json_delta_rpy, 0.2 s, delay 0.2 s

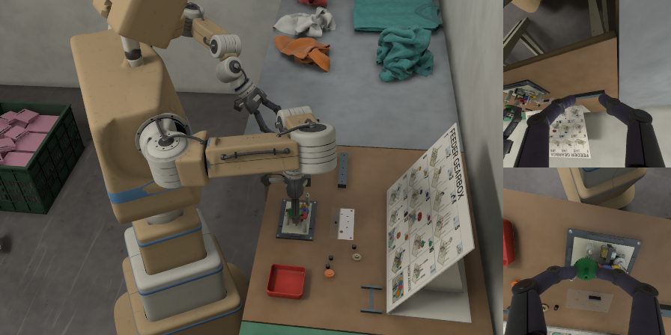R 336 -189 59, 0 0 -100, 37 93 -1, 25, tips 0 -22 130, 0 20 131. L 409 113 108, 46 -46 -76, 71 71 0, 35, tips 0 26 146, 0 -25 147. Base. Camera -66 -1200 1196, 21 72 -66, 94 -33 -7

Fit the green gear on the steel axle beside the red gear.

{"right": {"position": {"x": 0.4, "y": -0.4, "z": -4.3}, "grip": 0.08}}
